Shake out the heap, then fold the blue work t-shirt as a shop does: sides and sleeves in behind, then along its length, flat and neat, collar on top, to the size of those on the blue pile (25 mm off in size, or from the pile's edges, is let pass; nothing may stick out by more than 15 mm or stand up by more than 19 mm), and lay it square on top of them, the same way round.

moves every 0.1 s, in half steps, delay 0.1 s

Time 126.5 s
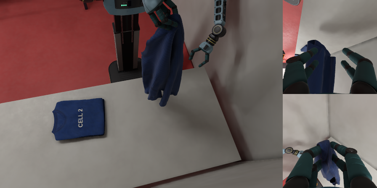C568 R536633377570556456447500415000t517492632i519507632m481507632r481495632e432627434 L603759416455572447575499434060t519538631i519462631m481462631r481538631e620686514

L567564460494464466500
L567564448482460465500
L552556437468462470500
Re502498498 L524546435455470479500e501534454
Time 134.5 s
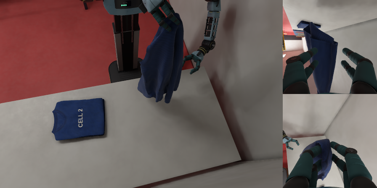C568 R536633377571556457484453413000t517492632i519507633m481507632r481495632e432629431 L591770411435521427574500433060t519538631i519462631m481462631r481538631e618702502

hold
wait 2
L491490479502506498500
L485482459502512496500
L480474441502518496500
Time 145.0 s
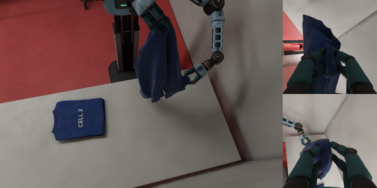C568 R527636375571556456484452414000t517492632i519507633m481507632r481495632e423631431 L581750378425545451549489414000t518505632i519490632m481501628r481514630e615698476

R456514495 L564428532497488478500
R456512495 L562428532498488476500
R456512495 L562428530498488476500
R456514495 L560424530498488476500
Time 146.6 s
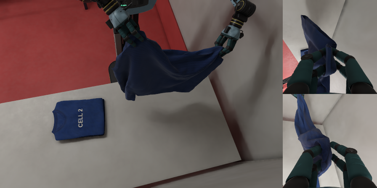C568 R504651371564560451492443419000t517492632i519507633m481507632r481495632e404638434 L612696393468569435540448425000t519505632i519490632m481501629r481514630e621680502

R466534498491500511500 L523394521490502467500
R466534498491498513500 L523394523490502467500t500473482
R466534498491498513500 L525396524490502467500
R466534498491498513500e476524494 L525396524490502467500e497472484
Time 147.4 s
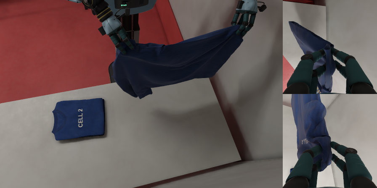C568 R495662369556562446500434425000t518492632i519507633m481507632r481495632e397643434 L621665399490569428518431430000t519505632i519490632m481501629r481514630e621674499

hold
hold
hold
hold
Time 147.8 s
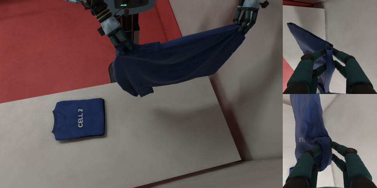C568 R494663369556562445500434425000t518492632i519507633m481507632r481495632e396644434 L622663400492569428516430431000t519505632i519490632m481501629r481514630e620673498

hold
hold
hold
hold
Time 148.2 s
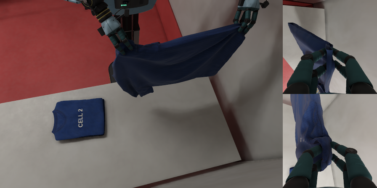C568 R494663369556562445500434425000t518492632i519507633m481507632r481495632e396644434 L622663400492569428516430431000t519505632i519490632m481501629r481514630e620673498

hold
hold
hold
hold
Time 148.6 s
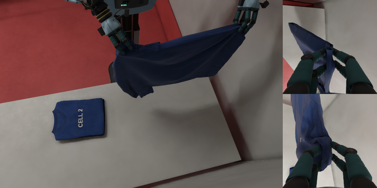C568 R494663369556562445500434425000t518492632i519507633m481507632r481495632e396644434 L622663400492569428516430431000t519505632i519490632m481501629r481514630e620673498

hold
hold
hold
hold
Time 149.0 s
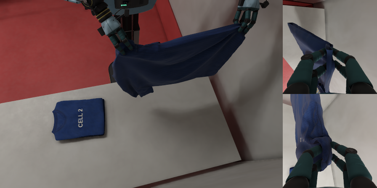C568 R494663369556562445500434425000t518492632i519507633m481507632r481495632e396644434 L622663400492569428516430431000t519505632i519490632m481501629r481514630e620673498

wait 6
R490498499 L506498502
R484488495 L514488499
R488434475 L517434479
R497372454 L517370457
R506326440e587448480 L514324441
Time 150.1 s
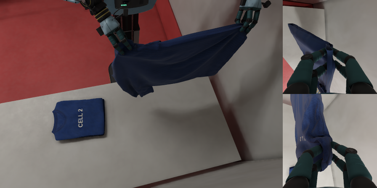C568 R493660368556562445500434425000t518492632i519507633m481507632r481495632e397644434 L624660399491569428516430431000t519505632i519490632m481500629r481514630e620672496

R504388466 L502388466
R495502514498500500500 L489502511498500498500e505504516
R482604559 L482606559
R476660589 L478662589
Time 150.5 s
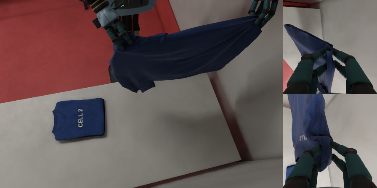C568 R494643361556563446501434424000t518492632i519507633m481507632r481495632e405638432 L626643392491569428516430430000t519505632i519490632m481501629r481514630e615661482

R483618571 L481622573
R497514518 L493516520
R507410460 L505410460
R513346421 L513346421
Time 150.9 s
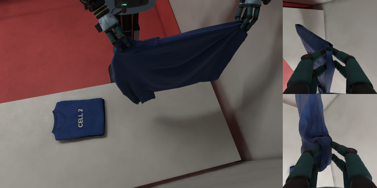C568 R492660372556561444500433426000t518492632i519507633m481507632r481495632e395645435 L624660403492568427516428432000t519505632i519490632m481500629r481514630e620673499

R512366431 L509366426
R503464482 L497464480e486470471
R487570543 L485568541
R477640585e418552527 L480642587
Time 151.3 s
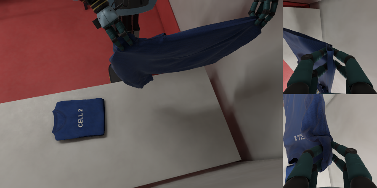C568 R494642360556563446501435424000t518492632i519507633m481507632r481495632e405639431 L626642391491569428516430430000t519505632i519490632m481501629r481514630e614660481

R478646591e424552525 L478650593
R491558540e471520510 L487562541
R505452478e529480490 L501452480
R513368429e576452477 L511366429
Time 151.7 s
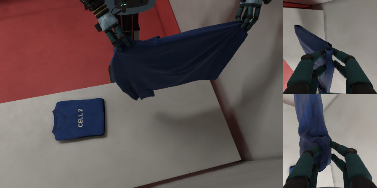C568 R492660372556561444500433426000t518492632i519507633m481507632r481495632e394646434 L624660403493568427516428432000t519505632i519490632m481500629r481514630e620674499

R515342417e596444474 L513340415
R507420460e547474489 L503420458
R493526522e480510507 L489528521500498500500
R479618573e426542521 L481620577
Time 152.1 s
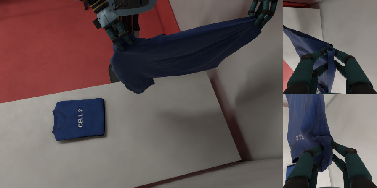C568 R494642360556563446501435424000t518492632i519507633m481507632r481495632e406639431 L626642391490569428515430430000t519505632i519490632m481501629r481514630e614660481

R476660597e412558526 L478664599
R486630569 L483632571
R497564518 L493564518
R503514480 L499514480
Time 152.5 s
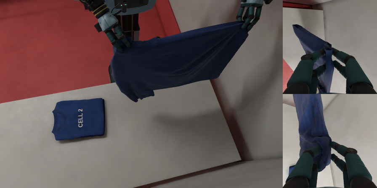C568 R492661372556561444500433426000t518492632i519507633m481507632r481495632e394646435 L624661403493568427516428432000t519505632i519490632m481500629r481514630e620674499

L502496472
R499496484
hold
hold
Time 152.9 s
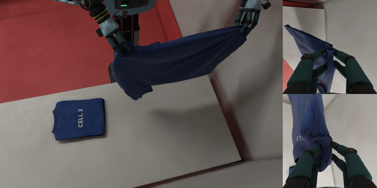C568 R493663367556563445501434425000t518492632i519507633m481507632r481495632e395646433 L624663398491569428516430430000t519505632i519490632m481500629r481514630e620674498

hold
hold
hold
hold
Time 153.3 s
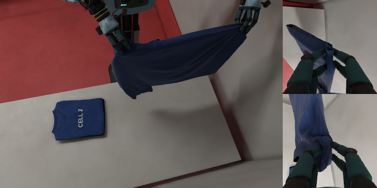C568 R492662370556562445500433425000t518492632i519507633m481507632r481495632e395646433 L624662401492569428516429431000t519505632i519490632m481500629r481514630e620674498

hold
hold
hold
hold
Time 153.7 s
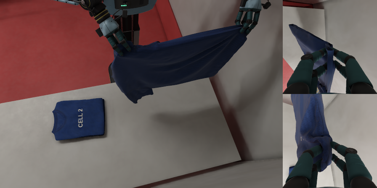C568 R492663368556562445501434425000t518492632i519507633m481507632r481495632e395646433 L624663399491569428516430431000t519505632i519490632m481500629r481514630e620674498

hold
hold
hold
hold
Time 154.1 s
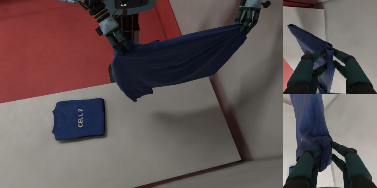C568 R492663369556562445501434425000t518492632i519507633m481507632r481495632e395646433 L624663400492569428516430431000t519505632i519490632m481500629r481514630e620674498

hold
hold
hold
hold
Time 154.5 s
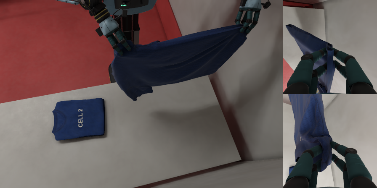C568 R492663369556562445501434425000t518492632i519507633m481507632r481495632e395646433 L624663400492569428516430431000t519505632i519490632m481500629r481514630e620674498

hold
hold
hold
hold
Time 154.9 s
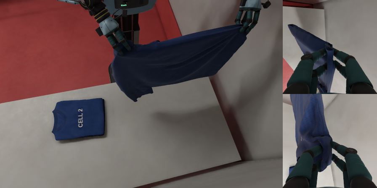C568 R492663369556562445501434425000t518492632i519507633m481507632r481495632e395646433 L624663400492569428516430431000t519505632i519490632m481500629r481514630e620674498

hold
hold
hold
hold
hold
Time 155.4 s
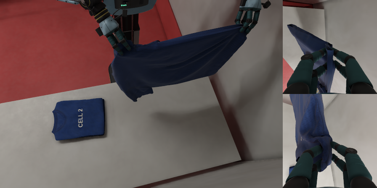C568 R492663369556562445501434425000t518492632i519507633m481507632r481495632e395646433 L624663400492569428516430431000t519505632i519490632m481500629r481514630e620674498

hold
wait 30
R496506504e500506500 L498506502e500504498
R496520504e500520500 L498520502e500520498
R496540502e500538500 L498538502e500536500
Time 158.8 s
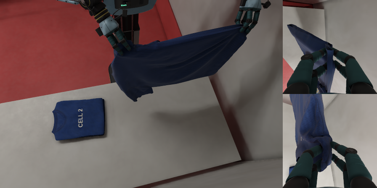C568 R492663369556562445501434425000t518492632i519507633m481507632r481495632e395646433 L624663400492569428516430431000t519505632i519490632m481500629r481514630e620674498

R496558502e500552498 L496556504e500552502
R498564502e498558498 L496562504e500558504
R498562502e500558498 L498560504e500558502
R496556502e500558500 L498556504e500556500
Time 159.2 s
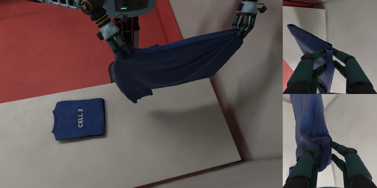C568 R492671369556562445501434425000t518492632i519507633m481507632r481495632e395653433 L624671400492569428516430431000t519505632i519490632m481500629r481514630e620681499

R496558504e500560500 L498558504e500558498
R496556504e500560500 L498556504e500558496
R496552504e502558500 L498550502e500556494
R496538502e504548500 L498536502e499546490
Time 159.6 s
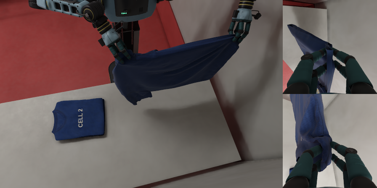C568 R492680369556562445500434425000t518492632i519507633m481507632r481495632e395663433 L624680400492569428516430431000t519505632i519490632m481500629r481514630e620690499

hold
hold
hold
hold
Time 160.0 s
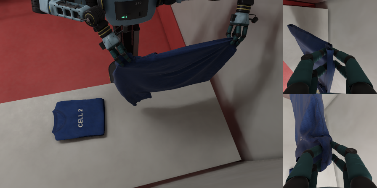C568 R492685368556562445501434425000t518492632i519507633m481507632r481495632e395668434 L624685399491569428516430431000t519505632i519490632m481500629r481514630e620696498

hold
hold
hold
hold
B502500500
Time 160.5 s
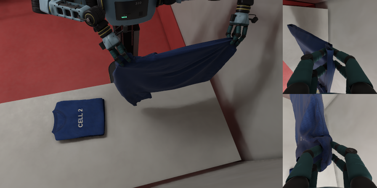C568 R492685369556562445500434425000t518492632i519507633m481507632r481495632e395669434 L624685400492569428516430431000t519505632i519490632m481500629r481514630e620696498

B508500500
B517500500
L498502496 B526500500
B535500500
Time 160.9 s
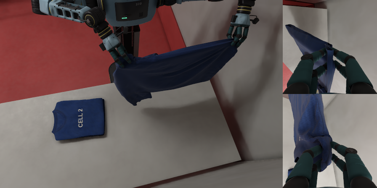C568 R493685365556562445500433426000t518492632i519507633m481507632r481495632e396669430 L625684396492568428516429431000t519505632i519490632m481500629r481514630e621696494

B542500501
B547500501
B551500500
B553500500
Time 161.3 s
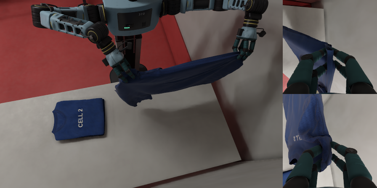C568 R498685345556562445501434425000t518492632i519507633m481507632r481495632e400669413 L629685377492569428516430431000t519505632i519490632m481500629r481514630e625696478

B553500501
B551500501
B548500500
B543500500
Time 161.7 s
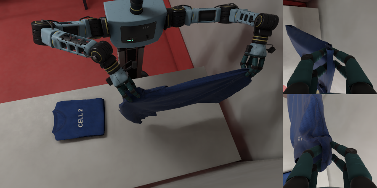C568 R503685323556562445501434425000t518492632i519507633m481507632r481495632e405669391 L635685355492569428516430431000t519505632i519490632m481500629r481514630e630696456

B536500500
B528500500
B520500500
B510500500
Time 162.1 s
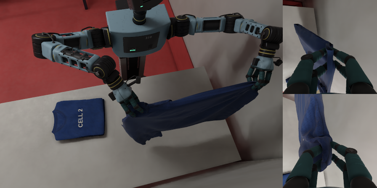C568 R507685309556562445501434425000t518492632i519507633m481507632r481495632e409669376 L638686340492569428516430431000t519505632i519490632m481500629r481514630e634696441

hold
hold
hold
hold
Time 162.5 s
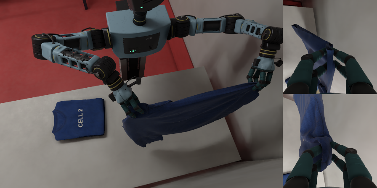C568 R507685309556562445501433425000t518492632i519507633m481507632r481495632e409669373 L638685340492569428516429431000t519505632i519490632m481500629r481514630e635696439

hold
hold
hold
hold
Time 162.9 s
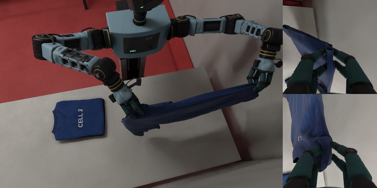C568 R507685308556562445501434425000t518492632i519507633m481507632r481495632e410669373 L638686339492569428516430431000t519505632i519490632m481500629r481514630e635696438

hold
R501498484496502504500 L501498484496498498500
R509500460494504506500 L507500458494494494500
R514502441490504507500 L512502441493492492500
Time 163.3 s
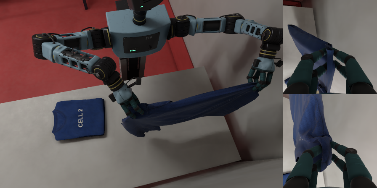C568 R507685307555562444501433426000t518492632i519507633m481507632r481495632e410668373 L638685339492568427516429432000t519505632i519490632m481500629r481514630e635696438

R514502433490506507500 L514502433491492491500
R514502433488506507500 L514500435491490491500
R512500437488506507500e541486479 L512498437491490489500
R512498439486506507500e543488479 L510498439489490489500
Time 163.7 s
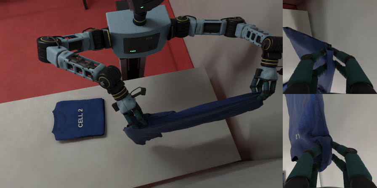C568 R510686296551562440502429429000t518492632i519507633m481507632r481495632e416667369 L641686328499566424516426435000t519505632i519490632m481500629r481514630e634694432

R512498437486506507500e545490479 L512500437489490489500
R512500435486506507500e548494477 L512500435489490489500
R514500433488506507500e548496475 L514500433491490489500
R512500433486506507500e550498475 L514500433491490489500
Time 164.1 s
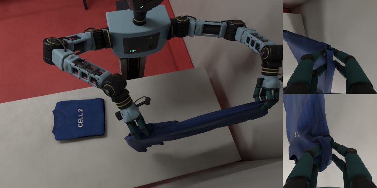C568 R513686286547559435503425434000t518492632i519507633m481507632r481495632e423665365 L644686317506562421515422440000t519505632i519490632m481500629r481514630e633693426

R512500435486506507500e550500475 L512500433489490489500
R512498435486506507500e552502475 L512500435489490489500
R512498435486506507500e554504475 L512498435489490489500
R512498435488506507500 L512498435489490489500
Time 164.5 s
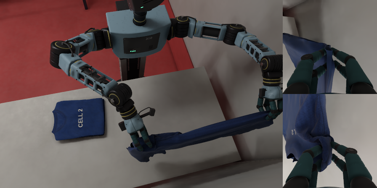C568 R515686275543557430504421439000t518492632i519507633m481507632r481495632e430665362 L646686306513557419514418444000t519505632i519490632m481500629r481514630e630692418

R512500439488506507500 L512500439489492491500
R509500454 L509500454492494494500
hold
hold
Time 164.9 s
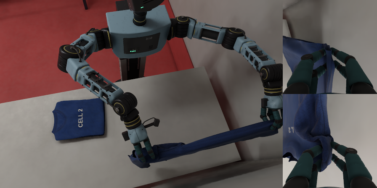C568 R518686265539554426505418443000t518492632i519507633m481507632r481495632e438666358 L649686296518553417512415448000t519505632i519490632m481500629r481514630e627691411

R496496504496502500500 L498496504498498498500
hold
hold
hold
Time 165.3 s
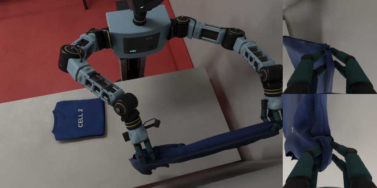C568 R518686265538553425505417444000t518492632i519507633m481507632r481495632e439666358 L649686296520552417512415449000t519505632i519490632m481500629r481514630e627691410

R496500500
hold
hold
hold
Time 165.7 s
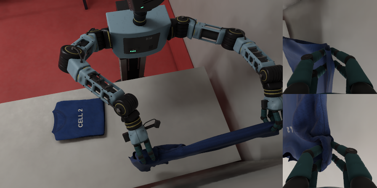C568 R518686265538553424505417444000t518492632i519507633m481507632r481495632e439666358 L649686296520552417512415449000t519505632i519490632m481500629r481514630e627691410

hold
hold
hold
hold
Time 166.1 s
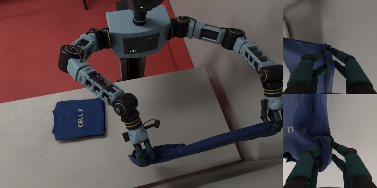C568 R518686265538553424505417444000t518492632i519507633m481507632r481495632e439666358 L649686296520552417512415449000t519505632i519490632m481500629r481514630e627691410

hold
hold
hold
hold
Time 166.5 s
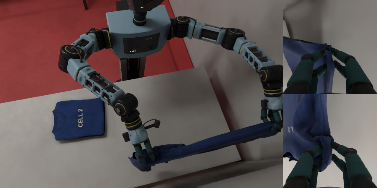C568 R518686265538553424505417444000t518492632i519507633m481507632r481495632e439666358 L649686296520552417512415449000t519505632i519490632m481500629r481514630e627691410

hold
hold
hold
hold
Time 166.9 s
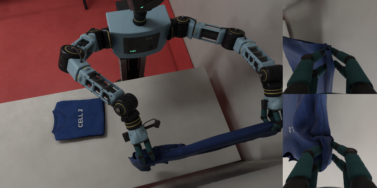C568 R518686265538553424505417444000t518492632i519507633m481507632r481495632e439666358 L649686296520552417512415449000t519505632i519490632m481500629r481514630e627691410

hold
hold
hold
hold
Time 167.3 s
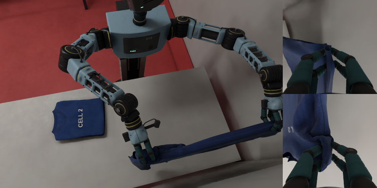C568 R518686265538553424505417444000t518492632i519507633m481507632r481495632e439666358 L649686296520552417512415449000t519505632i519490632m481500629r481514630e627691410

hold
hold
hold
hold
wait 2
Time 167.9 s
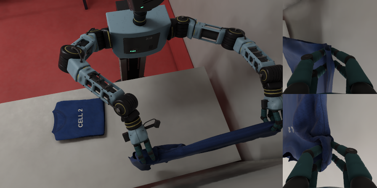C568 R518686265538553424505417444000t518492632i519507633m481507632r481495632e439666358 L649686296520552417512415449000t519505632i519490632m481500629r481514630e627691410

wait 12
R495518510 L495518510
R493538516 L493538516
R491556521 L493554522
R490560527e480504503 L490560527
R488560533502500500500e478502507 L490560535502500502500
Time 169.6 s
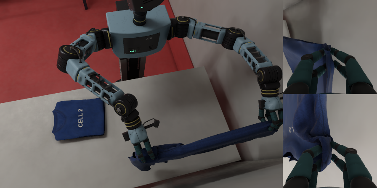C568 R517691266538553424505417444000t518492632i519507633m481507632r481495632e437667358 L649691297520552417512415449000t519505632i519490632m481500629r481514630e629693413

R487558541504500500500 L487560541504502502500
R485556549506498502500 L487558549506502504500
R485554553508498503500e466518500 L485556553
R482554555 L484554555506502504500
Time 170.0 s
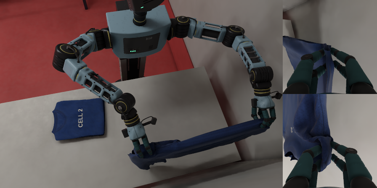C568 R516700272539554425505418443000t518492632i519507633m481507632r481495632e433667359 L647700303519553418512415448000t519505632i519490632m481500629r481514630e632697421

R482554555506500502500 L482554555506502502500
R484554555506500500500 L484554555508502503500
R484554555506500502500 L484554557508502503500
R484554557508500503500 L484554557508502505500
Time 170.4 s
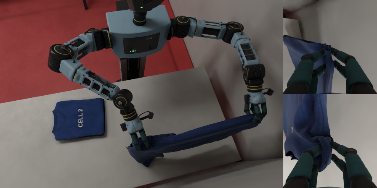C568 R514709280538556427506420441000t518492632i519507633m481507632r481495632e427669360 L645709311518556419513417446000t519505632i519490632m481500629r481514630e634701429

R484552557 L484554557508502505500
R482554557508500503500 L484554557508504505500
R482554555 L484554557
R482554555508498501500e472530498 L484554557508502503500
